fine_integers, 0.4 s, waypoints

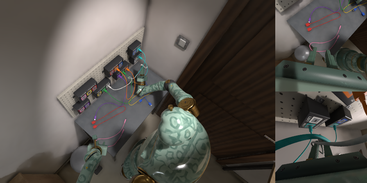R 508 -484 994, 46 -64 62, 4 71 70, 16. L 371 188 992, 24 -44 -87, -87 -50 1, 30. Base. Camera 170 260 2103, 19 -42 -89, -80 -58 11
50771,-48429,99385,7742,4651,1478,1642,37072,18764,99185,24251,-13997,6396,3000,0,0,0

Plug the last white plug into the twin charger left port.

51382,-48424,99367,7846,4729,1488,20,37065,18766,99188,24263,-13916,6399,3000,1,-5,8
